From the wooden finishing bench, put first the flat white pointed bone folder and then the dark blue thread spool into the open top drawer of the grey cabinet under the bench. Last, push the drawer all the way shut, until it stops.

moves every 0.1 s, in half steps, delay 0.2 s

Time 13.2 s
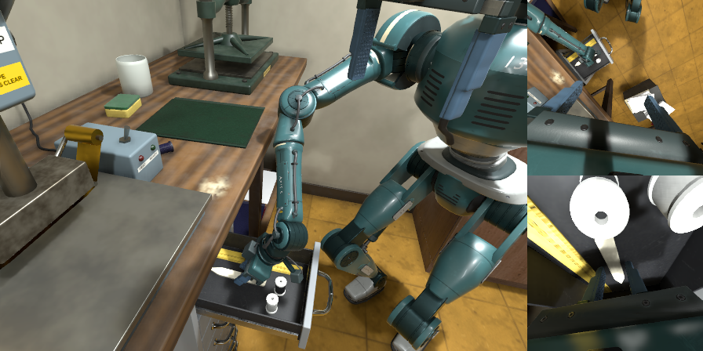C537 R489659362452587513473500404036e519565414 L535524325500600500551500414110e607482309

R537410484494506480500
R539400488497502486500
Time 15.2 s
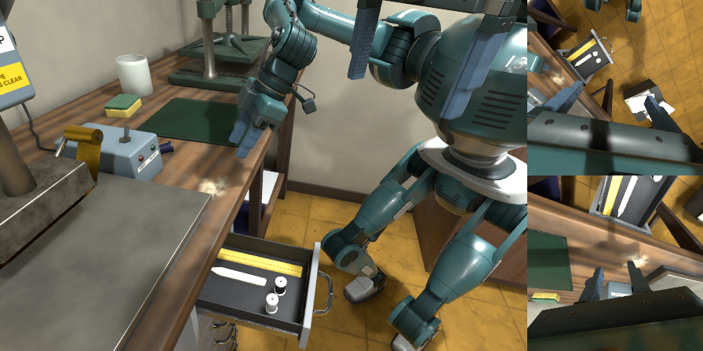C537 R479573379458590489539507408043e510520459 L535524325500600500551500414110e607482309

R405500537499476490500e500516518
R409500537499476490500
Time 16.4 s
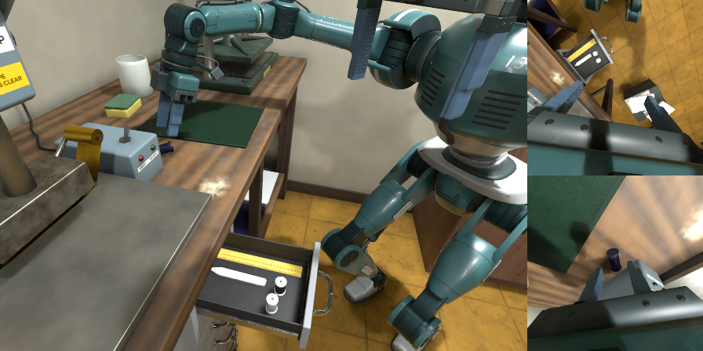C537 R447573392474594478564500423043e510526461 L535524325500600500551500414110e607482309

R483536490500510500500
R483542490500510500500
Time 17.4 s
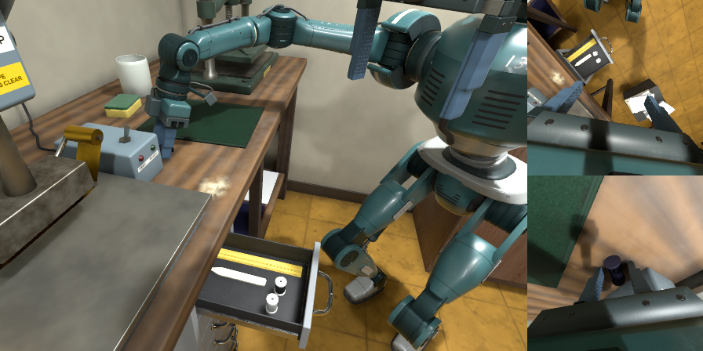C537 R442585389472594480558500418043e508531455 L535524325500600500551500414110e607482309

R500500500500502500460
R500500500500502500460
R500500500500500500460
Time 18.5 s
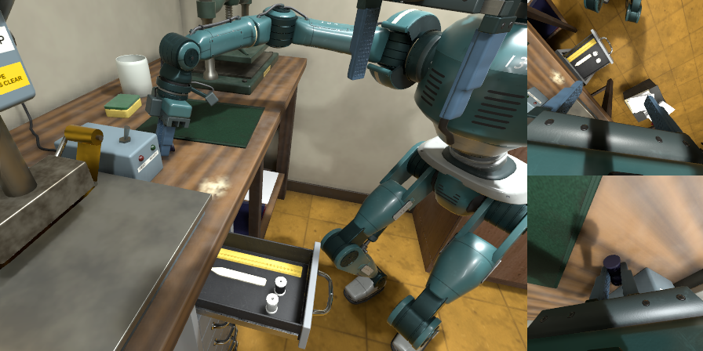C537 R446584389472594482556501417020e508529457 L535524325500600500551500414110e607482309

R585474468500516500500
R592478459498518500500e504476498
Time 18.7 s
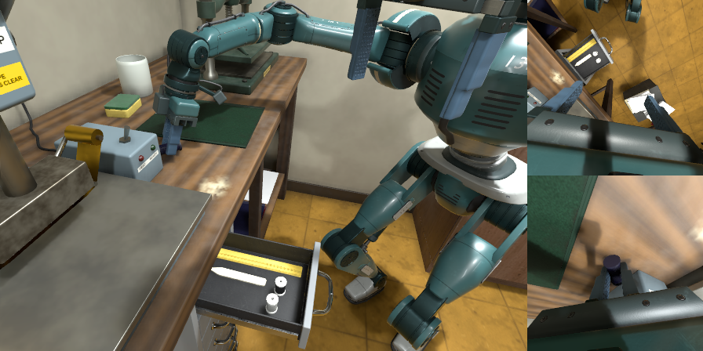C537 R454581386471595484551501414020e509527458 L535524325500600500551500414110e607482309

R594482455496520500500e503476490
R594486453494520501500e502478482
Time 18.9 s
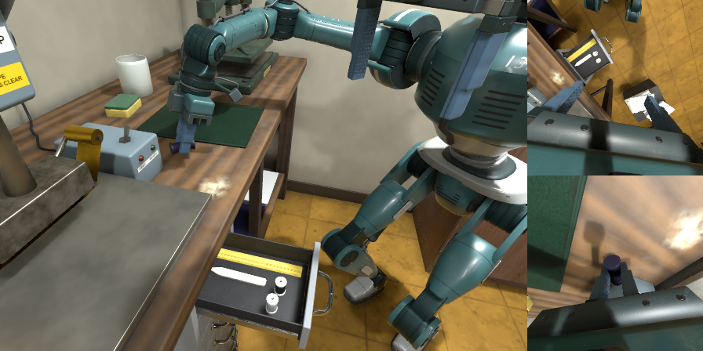C537 R461579383470594485547501412020e509524459 L535524325500600500551500414110e607482309

R594488451492520503500e501478474
R594488451492520503500
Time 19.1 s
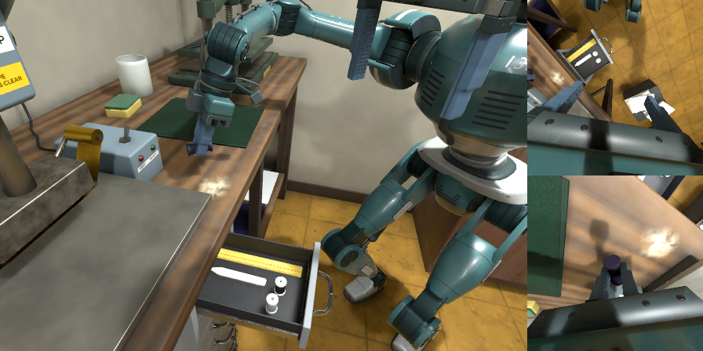C537 R471577378469594486540500408020e510522457 L535524325500600500551500414110e607482309

R593494449494520503500
R591504447494522501500
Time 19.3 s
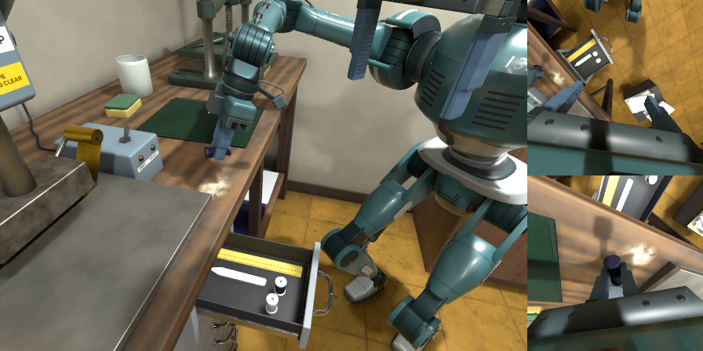C537 R484576371466593486531497405020e510520453 L535524325500600500551500414110e607482309

R585522445494524501500e503490429
R575540446496524498500
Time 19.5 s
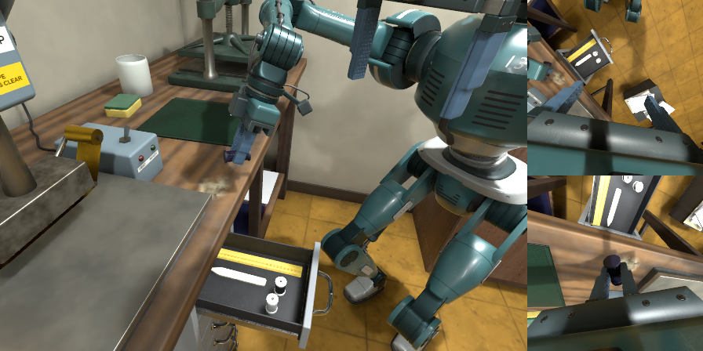C537 R492576367465593487526496404020e510519447 L535524325500600500551500414110e607482309

R559562448500522498500
R542582454502520496500
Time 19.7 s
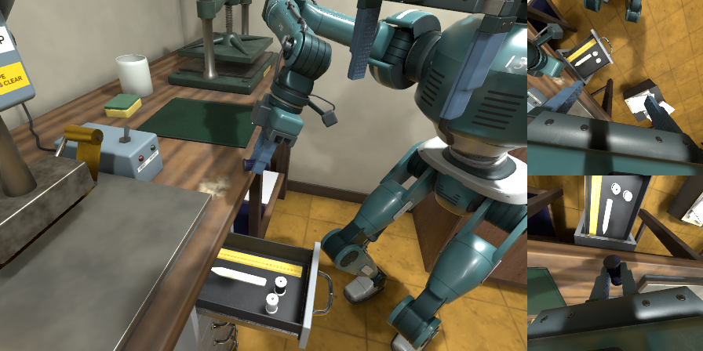C537 R503580360463592489515494401020e510518439 L535524325500600500551500414110e607482309

R524594461501518494500
R509600469501516494500e506550443
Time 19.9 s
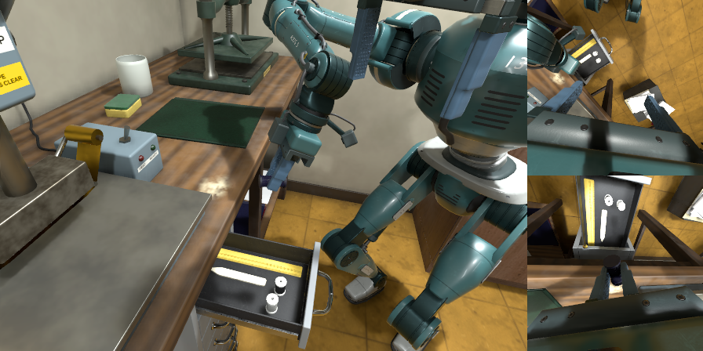C537 R507587356464593492509495401020e511522430 L535524325500600500551500414110e607482309

R499604472503514494500
R495602474503512494500
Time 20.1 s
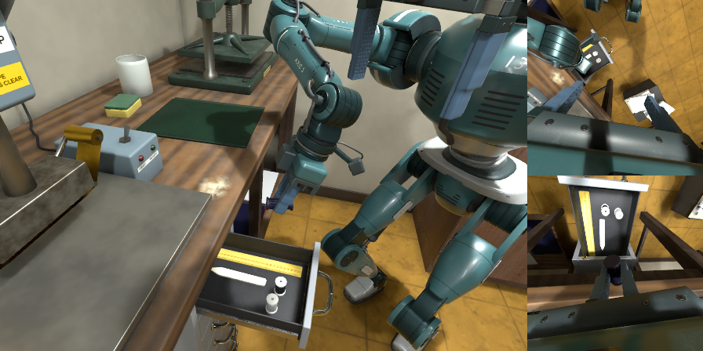C537 R509597352466594495502496400020e511528423 L535524325500600500551500414110e607482309

R496596476503510494500
R494584480504510496500
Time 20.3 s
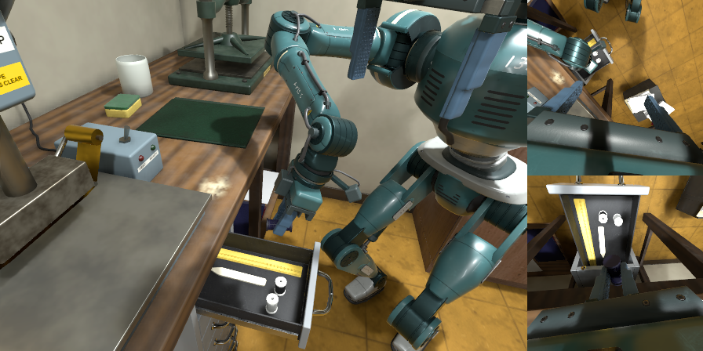C537 R508611348469595499495498400020e512535418 L535524325500600500551500414110e607482309

R496564484502508498500
R497546490502504498500e512526479
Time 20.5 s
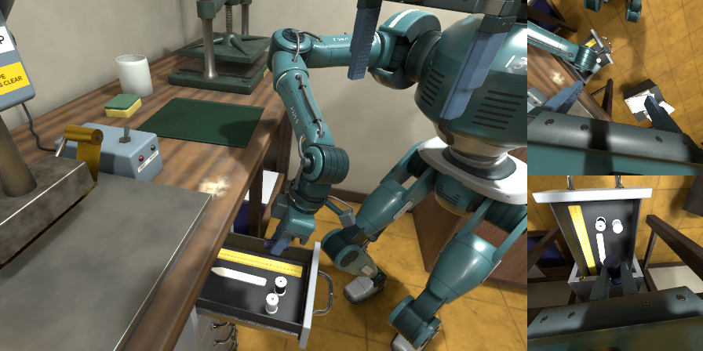C537 R508621346470596502491499400020e514542414 L535524325500600500551500414110e607482309

R499522494500502498500
R500506498
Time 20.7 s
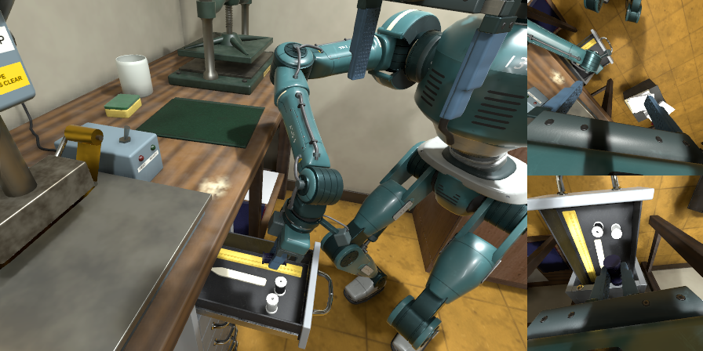C537 R507625345471596503490500401020e516545411 L534524325500600500551500414110e607482309

hold
hold
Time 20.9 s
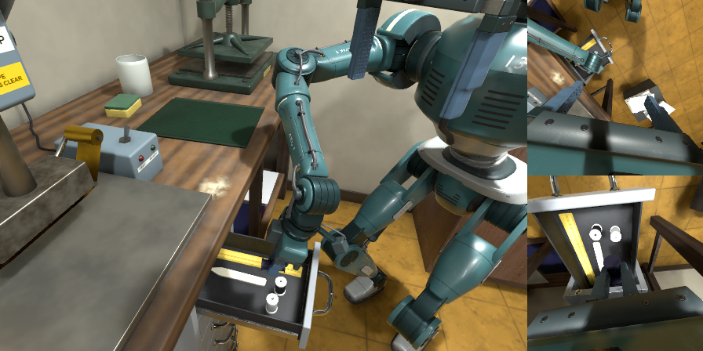C537 R507627344472596503489500401020e516545411 L535524325500600500551500414110e607482309

R492512501502500502500
R482528502505498506500
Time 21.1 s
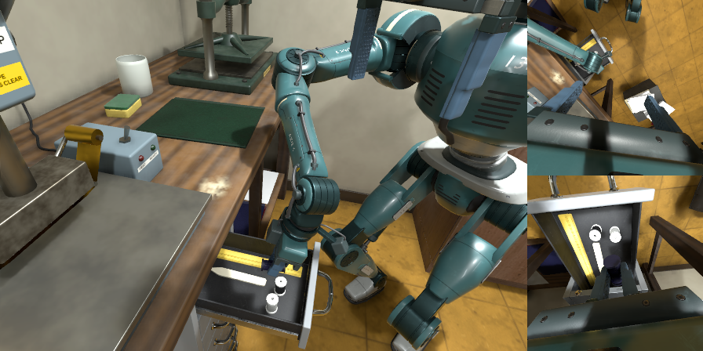C537 R507627344472596503489500401020e516545411 L535524325500600500551500414110e607482309

R472546503507496509500
R464560504507496511500
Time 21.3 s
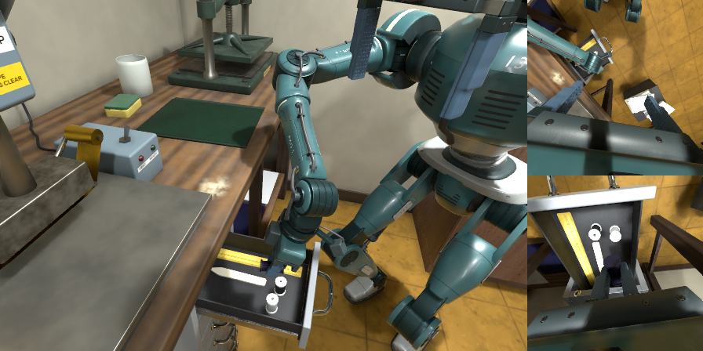C537 R505630344470595505489501401020e516547410 L535524325500600500551500414110e607482309

R458574506505496510500
R459582508503496508500e522550482
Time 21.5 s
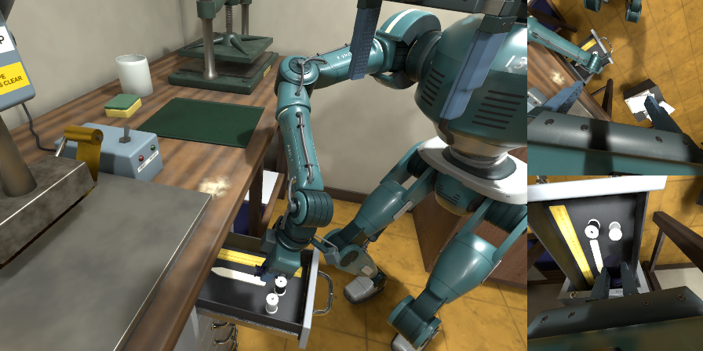C537 R501636345466594507491504401020e518552408 L535524325500600500551500414110e607482309

R463576508498494502500
R470566505494494497500
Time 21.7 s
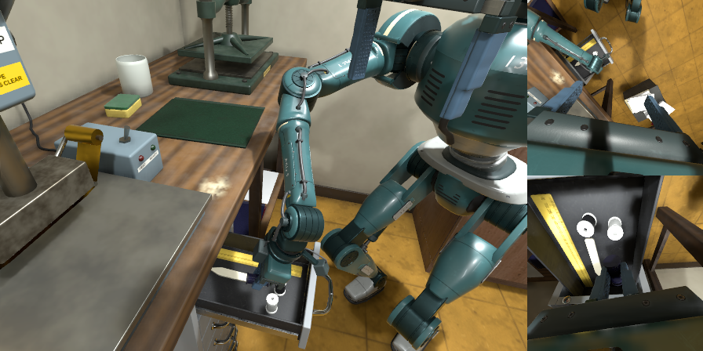C537 R497646345463593508492505400020e521557406 L534524325500600500551500414110e607482309

R478552504494496497500
R486536503494498497500
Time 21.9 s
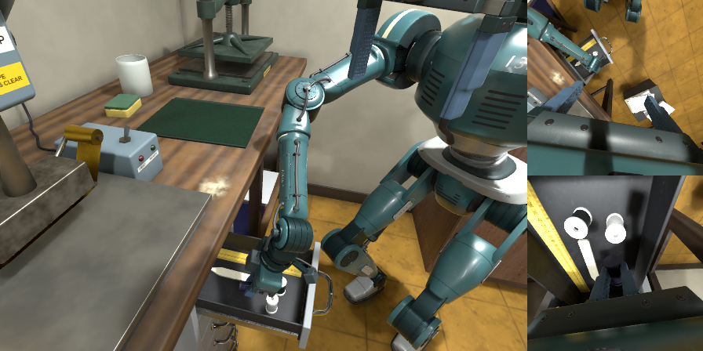C537 R493655346465593505495503400020e522562406 L534524325500600500551500414110e607482309

R492524503
R494520503
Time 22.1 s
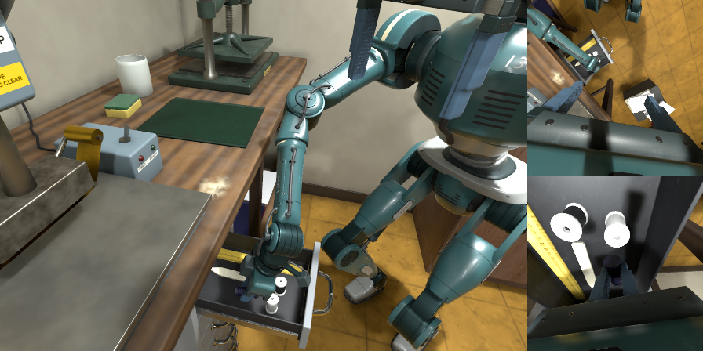C537 R492657346465594503495501400020e523565407 L535524325500600500551500414110e607482309

R498520500
R500518500
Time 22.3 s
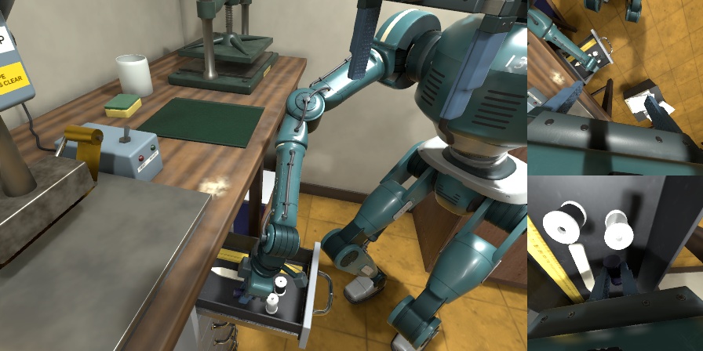C537 R491660347466594502495500400020e524567407 L535524325500600500551500414110e607482309

R498510500
R498504500
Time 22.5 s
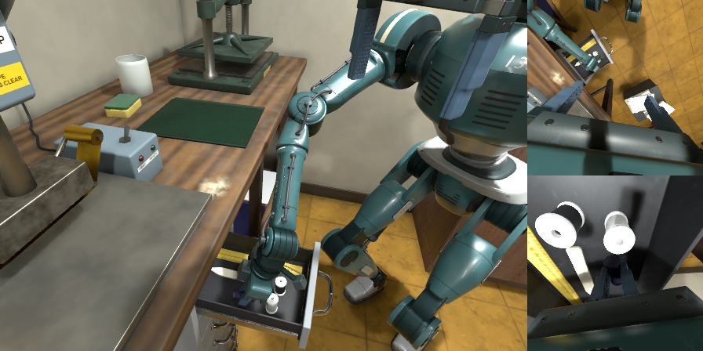C537 R491662347466594502495501400020e525569406 L535524325500600500551500414110e607482309

hold
hold
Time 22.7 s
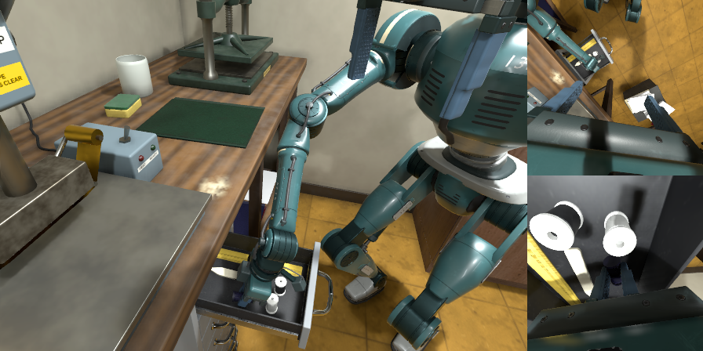C537 R491662347466594502495500400020e525569406 L535524325500600500551500414110e607482309

R500502500500500500516
hold
hold
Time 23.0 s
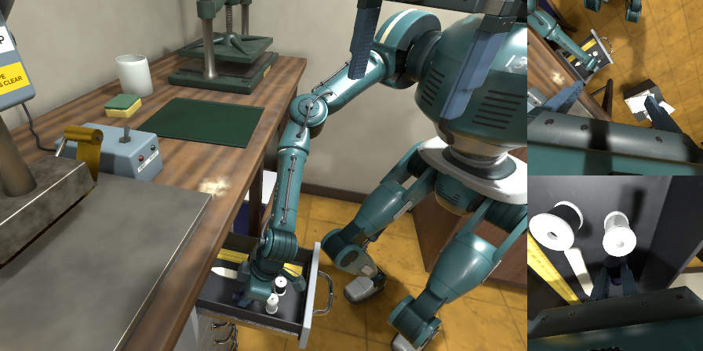C537 R491662347466594502495500400026e526569406 L535524325500600500551500414110e607482309

hold
hold
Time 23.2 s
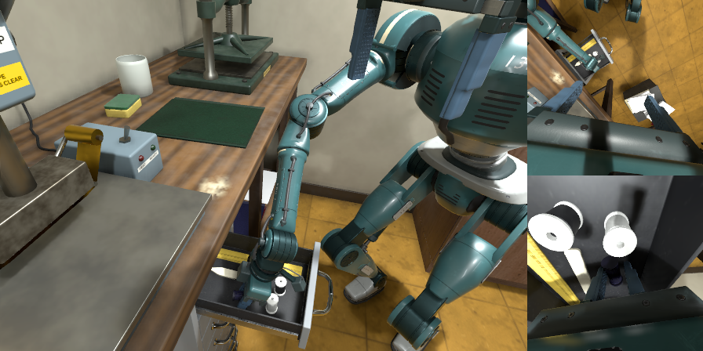C537 R491662347466594502495500400036e526569406 L535524325500600500551500414110e607482309

hold
R504492500
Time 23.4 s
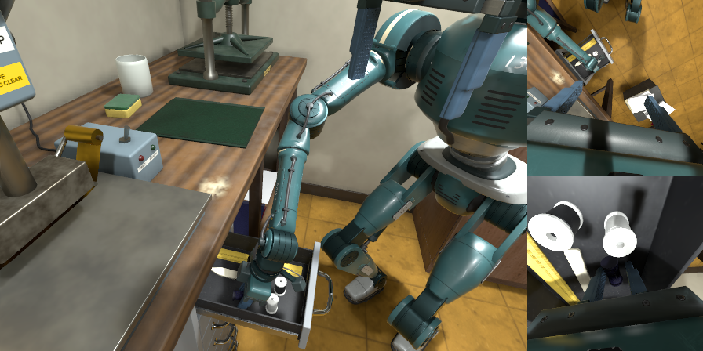C537 R491662347466594502495500400036e526569406 L535524325500600500551500414110e607482309

R512478499500502502500
R520460500500504504500e478464506
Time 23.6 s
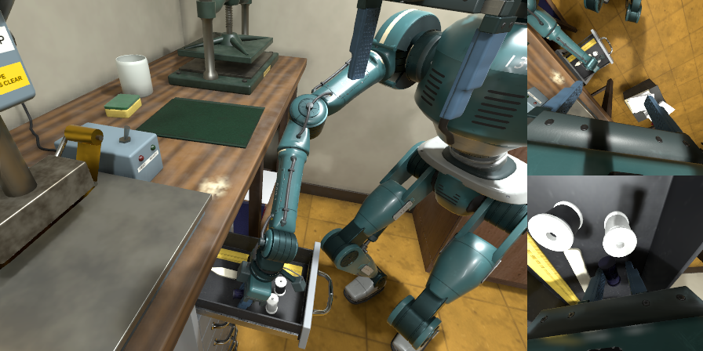C537 R491662347466594502495500400036e525569406 L535524325500600500551500414110e607482309

R530444499503506506500e478452502
R542432498505506506500e482448498
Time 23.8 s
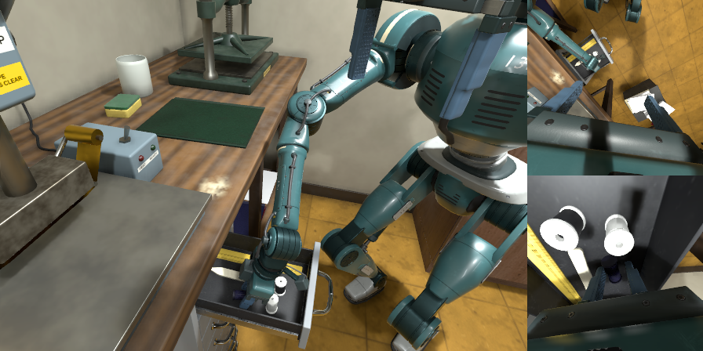C537 R494656347464593503493501400036e523565407 L535524325500600500551500414110e607482309

R552426497505508506500
R566432498502510502500
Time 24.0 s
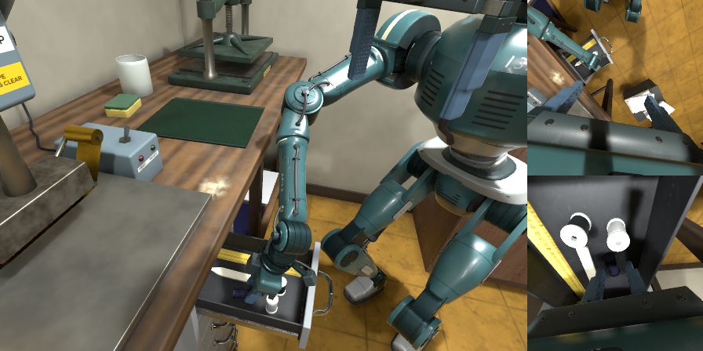C537 R498650346462593505492502400036e521559407 L535524325500600500551500414110e607482309

R582446494500512498500
R592464493497512494500
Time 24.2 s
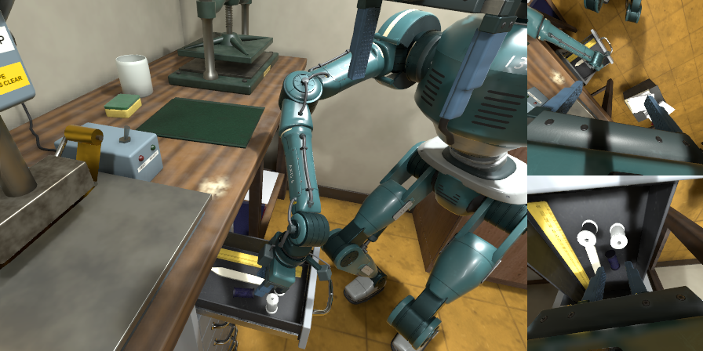C537 R505642346462592507488502401036e520554407 L535524325500600500551500414110e607482309

R598478490495512490500e508488483
R600490492495512488500e510494483
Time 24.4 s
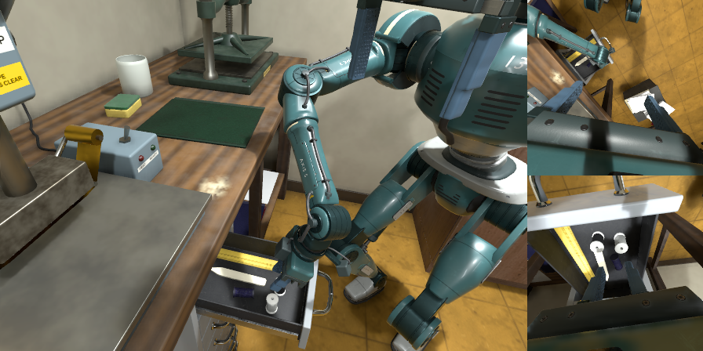C537 R515638345463593508484502401036e520552406 L535524325500600500551500414110e607482309

R602496492495510488500e514506481
R588512497495508494500e518518480
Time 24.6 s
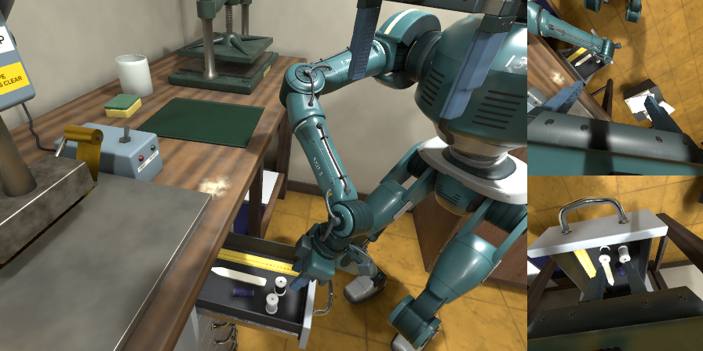C537 R526637344468594507479500402036e521552403 L535524325500600500551500414110e607482309

R565536504500506500500e524528478
R537548508502504504500e522532482
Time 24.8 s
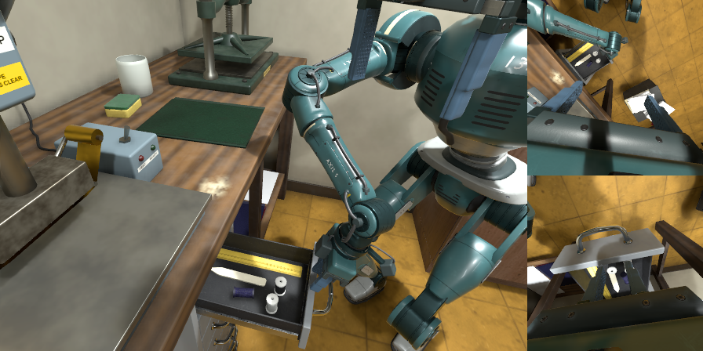C537 R536638344470595506476499403036e523553401 L535524325500600500551500414110e607482309

R511544509503502506500e517526488
R499528506
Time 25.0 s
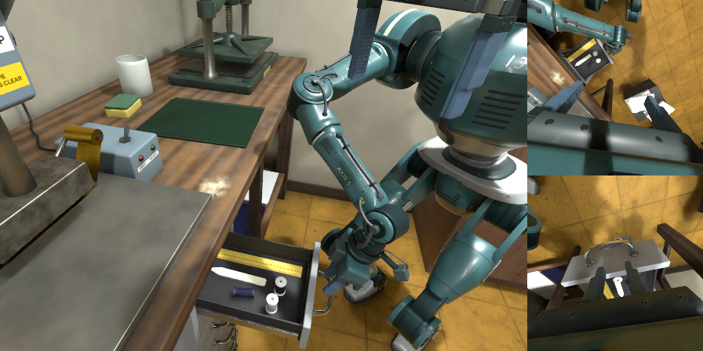C537 R541644345469595508474500403036e525557399 L535524325500600500551500414110e607482309

R498512504500498502500
hold
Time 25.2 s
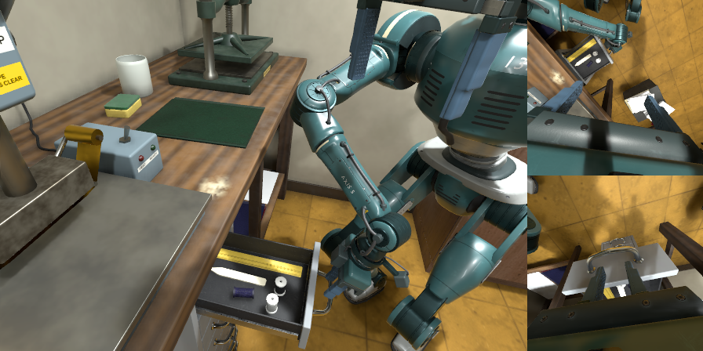C537 R540647346467594508474500403036e527559398 L535524325500600500551500414110e607482309

hold
hold
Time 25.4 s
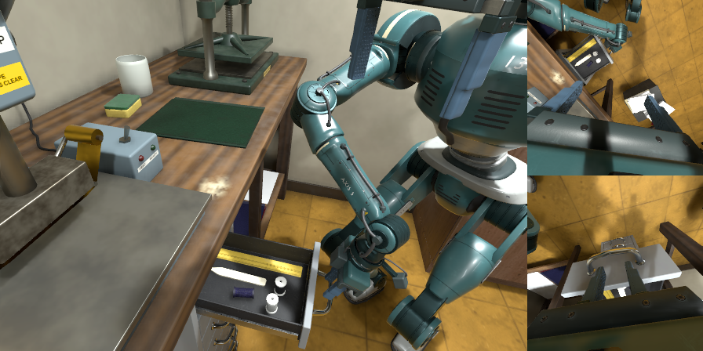C537 R540647346467594508475500403036e527559398 L535524325500600500551500414110e607482309

R488508503
R481514508
R475516511
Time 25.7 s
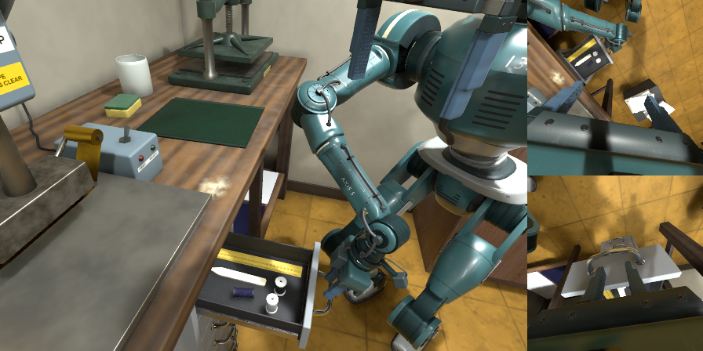C537 R540647346467594508475500403036e526559399 L535524325500600500551500414110e607482309

R473512511502500502500
R471508511503502506500
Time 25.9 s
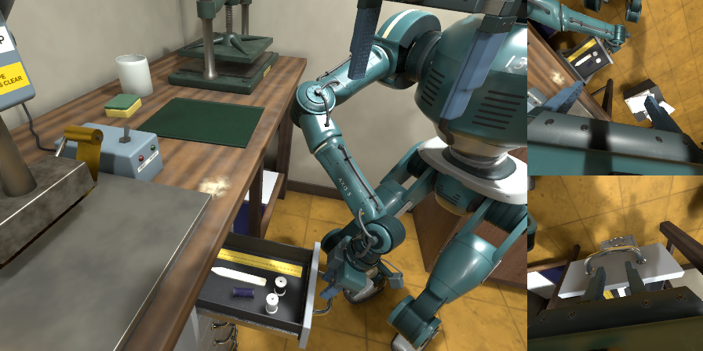C537 R537649347467594508475500403036e526560400 L535524325500600500551500414110e607482309

R463506512503502508500
R451506515503502512500
